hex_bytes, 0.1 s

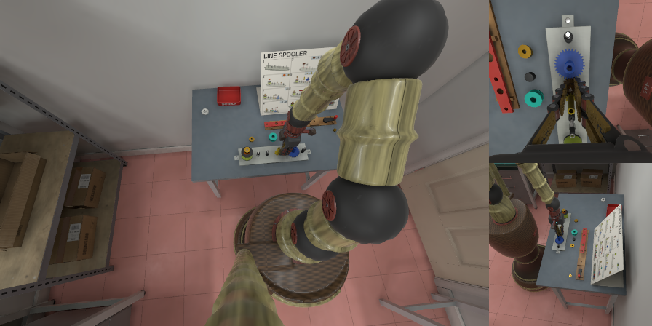R 191 846 392, 0 100 0, 9 0 -100, 16. Camera 896, 0 93 36, 100 0 0

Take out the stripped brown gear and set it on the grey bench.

80080176E800800800EE7
